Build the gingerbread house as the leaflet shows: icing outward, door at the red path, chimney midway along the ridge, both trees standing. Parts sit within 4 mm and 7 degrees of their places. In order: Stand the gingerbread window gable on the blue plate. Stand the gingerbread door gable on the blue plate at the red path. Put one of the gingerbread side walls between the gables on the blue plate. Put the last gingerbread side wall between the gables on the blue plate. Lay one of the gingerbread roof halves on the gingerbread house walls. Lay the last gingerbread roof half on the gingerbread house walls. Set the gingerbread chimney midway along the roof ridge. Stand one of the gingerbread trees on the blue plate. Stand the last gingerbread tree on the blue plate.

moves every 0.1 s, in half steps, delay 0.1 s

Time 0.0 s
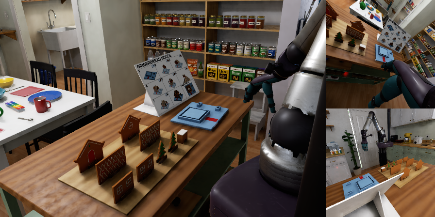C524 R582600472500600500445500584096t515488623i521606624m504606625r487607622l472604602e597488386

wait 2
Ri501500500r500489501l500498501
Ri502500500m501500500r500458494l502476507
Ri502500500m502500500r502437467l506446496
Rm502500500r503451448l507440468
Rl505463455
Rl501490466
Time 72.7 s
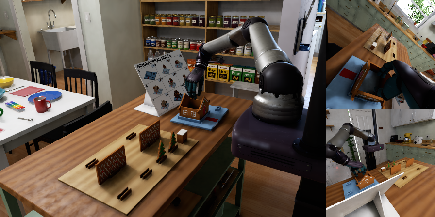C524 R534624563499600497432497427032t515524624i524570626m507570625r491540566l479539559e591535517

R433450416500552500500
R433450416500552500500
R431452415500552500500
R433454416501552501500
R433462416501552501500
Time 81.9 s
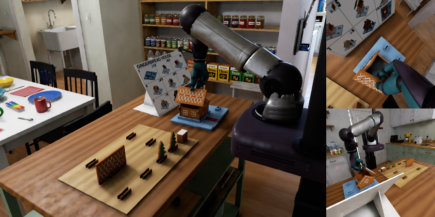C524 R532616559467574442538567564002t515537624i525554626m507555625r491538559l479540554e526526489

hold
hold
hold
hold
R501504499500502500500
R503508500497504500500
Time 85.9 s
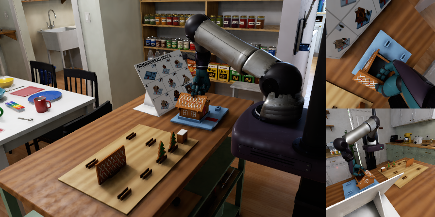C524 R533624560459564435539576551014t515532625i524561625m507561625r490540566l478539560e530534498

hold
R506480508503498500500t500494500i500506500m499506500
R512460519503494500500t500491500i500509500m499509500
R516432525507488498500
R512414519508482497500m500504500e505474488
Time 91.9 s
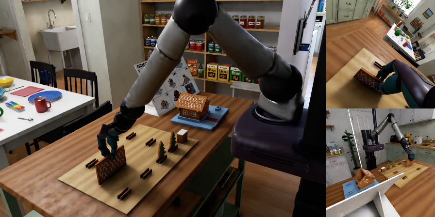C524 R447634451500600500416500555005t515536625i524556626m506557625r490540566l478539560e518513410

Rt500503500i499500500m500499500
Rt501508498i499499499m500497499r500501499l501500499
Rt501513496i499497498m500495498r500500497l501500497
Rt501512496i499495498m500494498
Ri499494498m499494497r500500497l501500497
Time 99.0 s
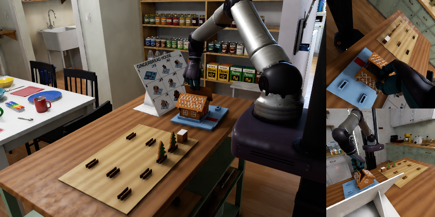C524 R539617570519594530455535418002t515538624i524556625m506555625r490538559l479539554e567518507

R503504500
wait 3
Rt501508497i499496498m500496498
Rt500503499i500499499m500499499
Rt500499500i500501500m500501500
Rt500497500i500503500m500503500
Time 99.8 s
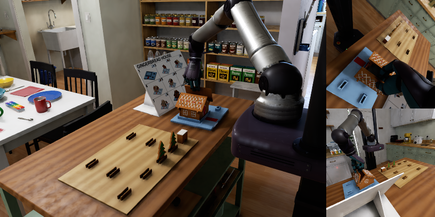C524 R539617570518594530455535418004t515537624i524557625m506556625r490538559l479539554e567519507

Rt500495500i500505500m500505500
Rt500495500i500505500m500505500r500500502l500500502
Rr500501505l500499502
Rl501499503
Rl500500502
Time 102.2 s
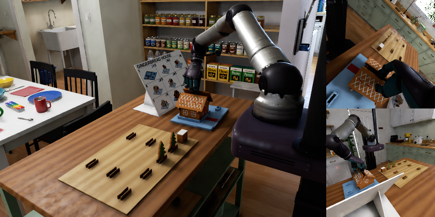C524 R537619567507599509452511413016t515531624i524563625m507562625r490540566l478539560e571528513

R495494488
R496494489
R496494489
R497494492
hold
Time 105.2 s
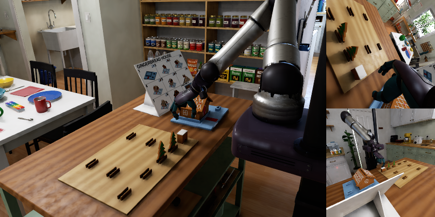C524 R518630513509597524402504521054t515512624i524581625m507582625r490540566l478539560e606520506

R472528438514550502500e448614574
R475526441513546501500e417594560
R481524446511540499500e405578547
R486520458510530498500
R491514468507522498500
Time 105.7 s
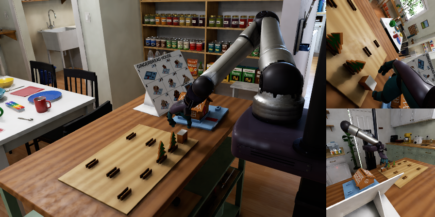C524 R513635503516595528413501549054t515512624i524581625m507582625r490540566l478539560e593538518

R496508480
hold
hold
R501500499
hold
hold
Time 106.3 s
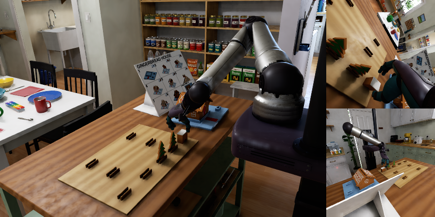C524 R512637501519594529416500554054t515512624i524581625m507582625r490540566l478539560e588541519

hold
hold
R503500500
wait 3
R503510503500502500500t500505500i500496500m500496500
R506522505t500506500i500495500m500495500
R508536509501502501500t500506500i500495500m500495500
R511542512t500504500i500495500m500495500e505538510
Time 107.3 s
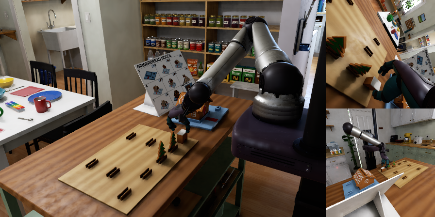C524 R513639501519594528416500554046t515517624i524578625m507578625r490540566l478539560e588543519

R509538511t500504500i500495500m500495500
R509530508t500504500i500495500m500495500
Rt500504500i500495500m500495500
Rt500504500i500495500m500495500
Rt500504500i500495500m500495500
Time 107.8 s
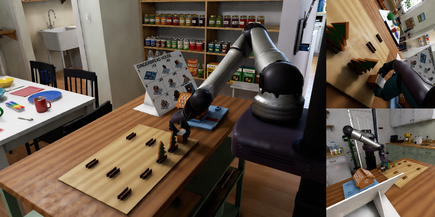C524 R514645503519594529416500554032t515522624i524570625m507570625r490540566l478539560e588548521

Rt500505500i500495500m500495500
Rt500505500i500495500m500495500
Rt500501500i500499500m500499500
R501500499t501505499i499498499m499498499l501500499
Rt501510497i499496498m499496498r500500497l501500497
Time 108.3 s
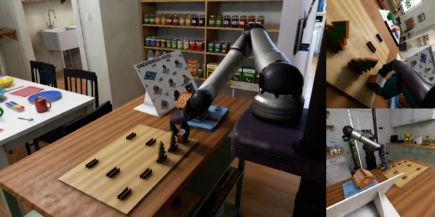C524 R514645503518594529416500554025t515525625i524566626m507566626r490540566l478539560e588548521

Rt501513497i499494499m500495498
Ri500494499m500495498r500500497l501500497
Rm500494498r500500497l501501497
Rr500500497
R501496499i499494498r500500497l500500498
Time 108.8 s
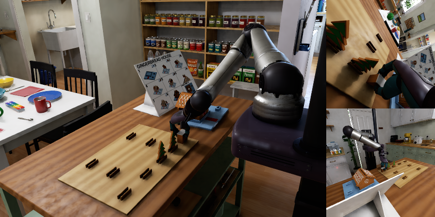C524 R514645503518594529416500554023t515527624i524565626m506565625r490540561l479540555e588548521

R501482501r500500497l500500498
R503464505
R507440517e534444482
R512424529r499501498l500501499e554424473
R518408548500498500500e574406456
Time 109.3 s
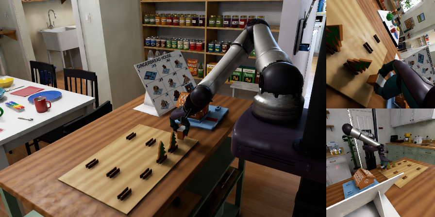C524 R515638506518594529416500554023t515526624i524565625m506565625r490540558l479540553e592540518

R522396565e584392441
R527390578r500501499l500501499e589386427
R529386587500498500500e586388416
R533390593e577398410
R533396596500498500500r500502499e564412413
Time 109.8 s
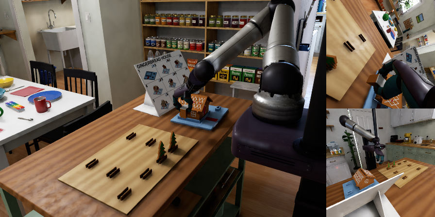C524 R520617521519594529415500553023t515526624i524565625m506565625r490542556l478541551e609519504

R535414603e551436428
R535436611499496501500e541462448
R540464621e534492474
R542488628e528514498
R543510624501498501500e521532516
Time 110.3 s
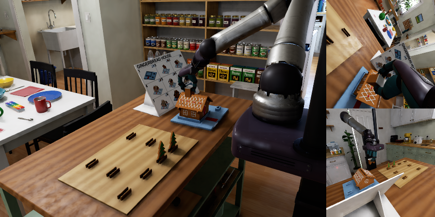C524 R527606543518594528414500552023t515526624i524565625m506565625r490543556l478542551e617512495

R539524612e516540525
R531530589e510540528
R522532565e506538527
R512528538
R507522517
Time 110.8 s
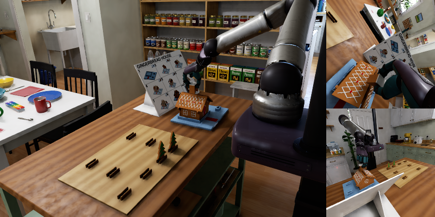C524 R533611561517594529414500551023t515526624i524565625m506565625r490543556l478542551e619519500

hold
R501504499
hold
hold
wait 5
R501500496503498500500
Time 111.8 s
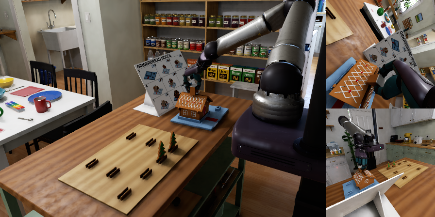C524 R533613562517594529414500551023t515526624i524565625m506565625r490543556l478542551e619520500

R500504494504498498500
R501508493507498498500
R500510494
R501510496504500498500
R501510496
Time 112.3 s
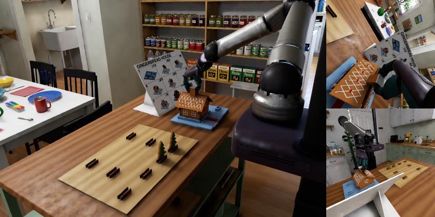C524 R533615561518593532414499551023t515526624i524565625m506565625r490543556l478542551e619521501

R501508496
R500506497
hold
hold
hold
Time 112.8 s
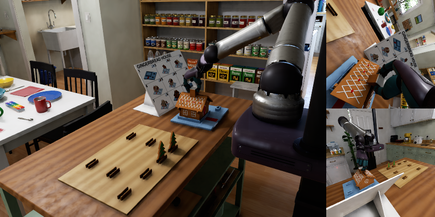C524 R533616561518593533414499551023t515526624i524565625m506565625r490543556l478542551e619522502

Rt500509498i499496499m500496499
Rt500503500i500499500m500499500
Rt500499500i500501500m500501500
Rt500497500i500503500m500503500
Rt500495500i500505500m500505500
Rt500493500i500508500m500508500r500498504l500500503
Rt500496500l500499503
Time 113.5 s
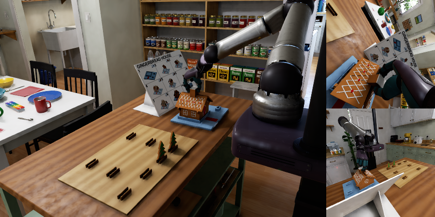C524 R533616561518593533414499551032t515522625i524569625m507570626r490543556l478542551e619522502

Rr500498507l501498506
Rr500500504
Rr500500504l500500503
Rl500500502
Rr500500502
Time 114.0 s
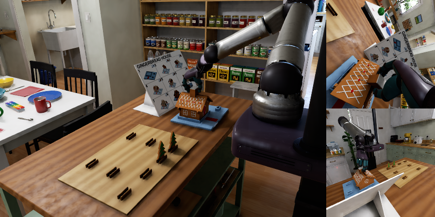C524 R533616561518593533414499551040t515519625i524574625m507575626r490541564l478540559e619522502

hold
Rr500499501l500500501
Rr500499501
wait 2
R498484487t500498500i500502500m500502500
R490470475
R482460454e496470480
R472460435499502501500e494468479
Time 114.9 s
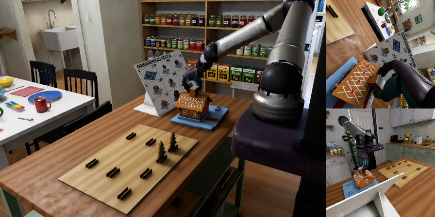C524 R532613558518593533414499551044t514517625i524576625m507576626r490540566l478540560e618519500

R465470413e491474484
R458480393496502502500e484476491
R452492380496502502500e476484500
R450502370495502503500e468490509
R448510369495502503500e460498518
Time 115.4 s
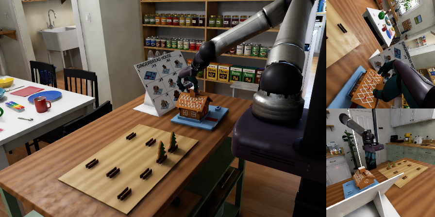C524 R523609538517594530414499552044t514517625i524576625m507577626r490540566l478540560e615515498

R450516367495502503500e451504526
R450524370495502503500e437514535
R450530370495502503500e423522541
R450538370495504503500e409530548
R451544371495504503500e392538549
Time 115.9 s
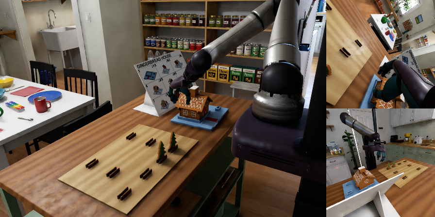C524 R513614513516595527415499553044t514517625i524576625m507577626r490540566l478540560e603518505

R451548374495502503500e382546548
R453548378495502503500e372550542
R458544391496502502500e374550533
R466538406496502502500e386544520
R475528429e413534511
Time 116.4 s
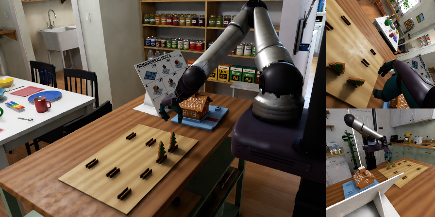C524 R503623490514596523416499555044t514517625i524576625m507577626r490540566l478540560e579527513

R484518449e437524505
R491510471
hold
R500502494
hold
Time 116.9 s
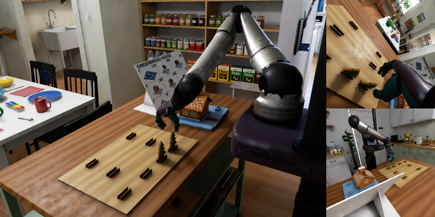C524 R501626483514596522417499555044t514517625i524576625m507577626r490540566l478540560e571530514

hold
hold
hold
R503498500
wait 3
R504518504t501506500i500495500m500494500
R508540509
R511562515497498500500t500506500i500495500m500494500e498546517
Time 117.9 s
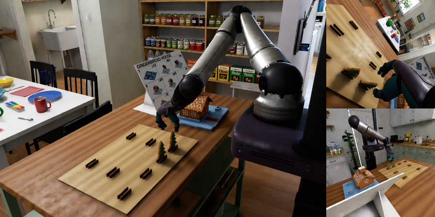C524 R501628484514596522417499555036t515521625i524573625m507572626r490540566l478540560e571532515

R512572516t500505500i500495500m500494500e498556520
R514566515t500505500i500495500m500494500e498554517
R512552511500500500500t500505500i500495500m500494500e494544513
R507532507t500505500i500495500m500494500
Rt500505500i500495500m500494500
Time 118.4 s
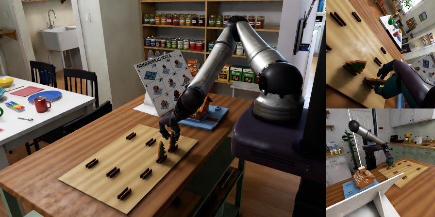C524 R503640487514597521416500555020t515529625i524565626m507563626r490540566l478540560e570541518

Rt500505500i500494500m500494500
Rt500505500i500494500m500494500
Rt500506500i500494500m500494500
Rt500506500i500494500m500494500
Rt500506500i500494500m500495500
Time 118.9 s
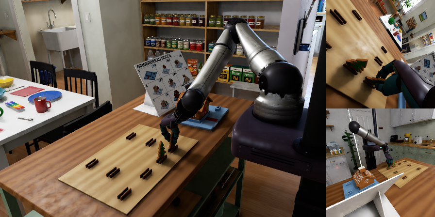C524 R503641487514597521416500555005t515536625i524556626m507555626r490540566l478540560e570541518

Rt500503499i500496500m499497499
Rt500508497i499498498m499496497l501500499
Rt501512495i498496497m499494496r500500497l501500498
Rt501515495l501500497
Rm500493497r500500497
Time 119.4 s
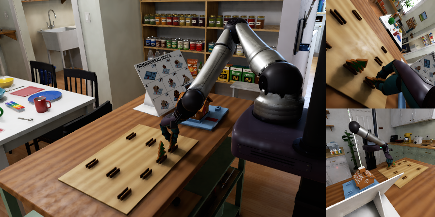C524 R503641487514597521416500555002t515537625i523555625m506554626r490540564l479540558e570541518

Rt501513496i499495499r500500497l500500498
Ri499495498r500500497l500500498
Rr500499498
Rm499495497r500498499l501500499
Rr500498499
Rr500499498
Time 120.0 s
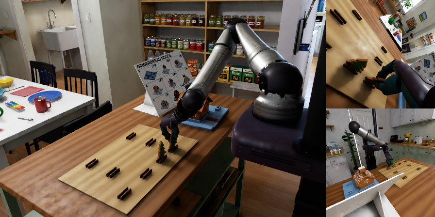C524 R503641487514597522416500555002t515537625i523555625m507554626r491539560l479540555e570541518

Rt501512496
hold
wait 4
R503484500
R507468504
R519450512
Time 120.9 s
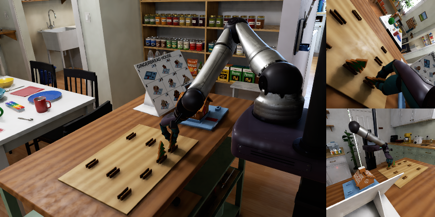C524 R503639487514597522416500555002t515537625i523555625m507555626r491538559l479540554e571539518

R535440521503500500500e566440483
R556434533e595428474
R573430544504498498500e622416461
R588428554505498497500e643408445
R599428561e657404423
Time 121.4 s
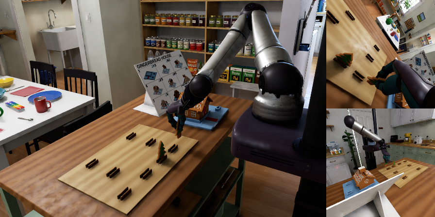C524 R514626494515596524416500554002t515537624i523555625m507555626r491538559l479540554e589525512

R605430566505500497500e660404398
R606430567504500496500e654404375
R605434569505498497500e636412359
R601440573505498497500e612420353
R594454581505498497500e583440370
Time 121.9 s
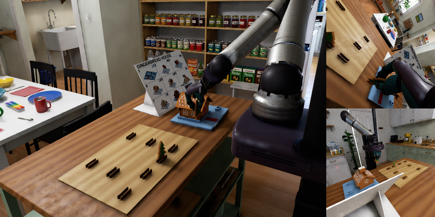C524 R534613508517595527415500553002t515537624i523555625m507555626r491538559l479540554e618507488

R583468593505498497500e556460400
R572486606505500497500e539486444
R562502617505500497500e524506482
R556516624505500497500e516520512
R552524629505498497500e509528529
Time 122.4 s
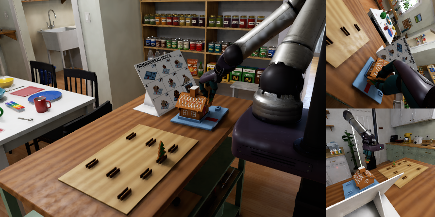C524 R549610528518594530415500553002t515537624i523555625m507555626r491538559l479540554e627503477

R549528632507498495500e502530540
R548528633e496530544
R548528633507500495500e487528548
R547530630505500497500e480526549
R546534623507498498500
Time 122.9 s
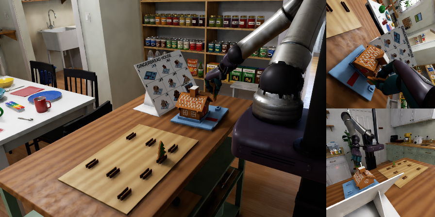C524 R559616555521592534415500552002t515537624i523555625m507555626r491538559l479540554e625508485

R541542614507498498500
R534552594505498497500
R527560572505500497500
R518562546505500497500
R510558525e544582531
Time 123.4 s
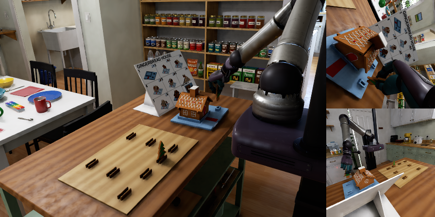C524 R565626573522590537414500551002t515537624i523555625m507555626r491538559l479540554e624518496

R505544510e538566520
R501530501e528546511
Re514524505
R500506497
hold
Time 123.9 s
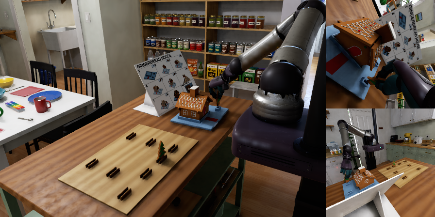C524 R566633575522590538414500551002t515537624i523555625m507555626r491538559l479540554e629527498

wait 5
R498498496
hold
hold
hold
R500500497500496500500
R500504497501494499500
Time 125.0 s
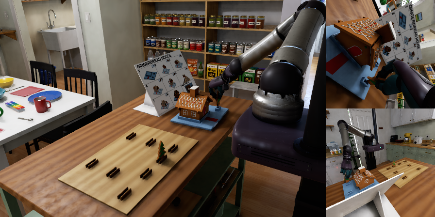C524 R566633575522590538414500551002t515537624i523555625m507555626r491538559l479540554e629527498

R501506499501492499500
R501506499501492499500
R501504499
R500504497
R500506497
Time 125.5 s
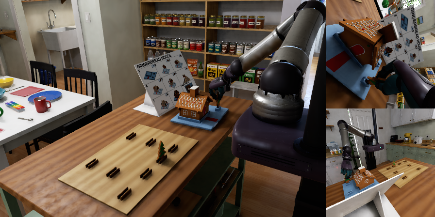C524 R566634575521590539412500547002t515537624i523555625m507555626r491538559l479540554e629528499

R498508496
R497508495
R497506492499500499500
R500508494492498503500
R504506501486500506500
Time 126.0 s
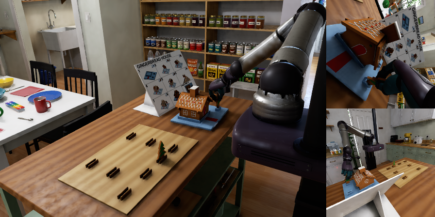C524 R566636574521590538412501547002t515537624i523555625m507554626r491538559l479540554e629529499

R506506508482500511500
R506500511481500512500
R505496510486500509500
hold
hold
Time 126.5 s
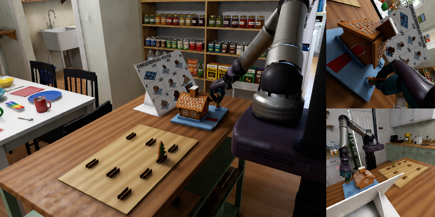C524 R566637576515595528412500547002t515537624i523555625m507554626r491538559l479540554e613519502

hold
hold
hold
R501502499497500500500
R500506500496500502500
R501508501495500503500
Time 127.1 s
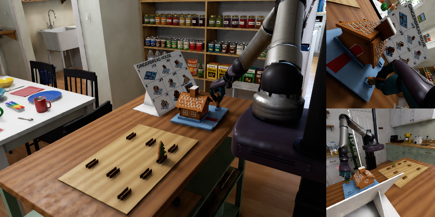C524 R567637576515595528412500547002t515537624i523555625m507554626r491538559l479540554e610518503

R503510503495500503500
R504510501495500503500
R503508500
R501506499
R499502499499500501500
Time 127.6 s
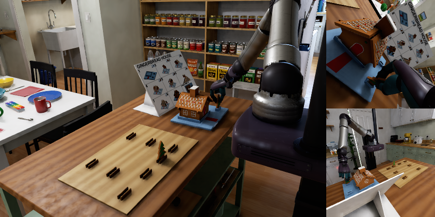C524 R567639576513596524412500547002t515537624i523555625m507554626r491538559l479540554e607519504

hold
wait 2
Rt501509497i499496498m500496498
Rt500503499i500499499m500499499
Rt500499500i500501500m500501500
R500498497t500497500i500503500m500503500
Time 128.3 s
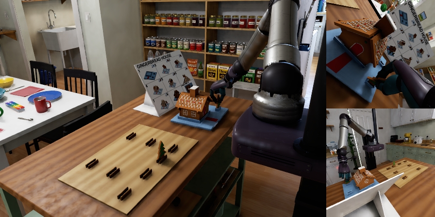C524 R567639577512596524412500547004t515536625i523556625m507555626r491538559l479540554e607519505

Rt500495500i500505500m500505500
Rt500495500i500505501m500506500r500501503l500500502
Rt500498500i500503501r500500503l500500503
Rm499502500r499502505
hold
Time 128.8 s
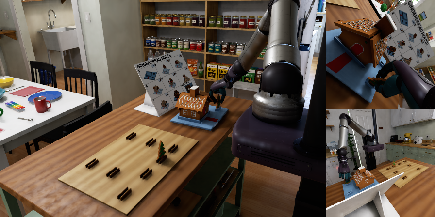C524 R567639577512596524412500547015t515532625i523562626m507562626r490539563l479540557e607519505

Rr500501503l500500502
hold
Rr500501501
Rl500500501
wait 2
R499478492t500491500i500509500m500508500
R496456486
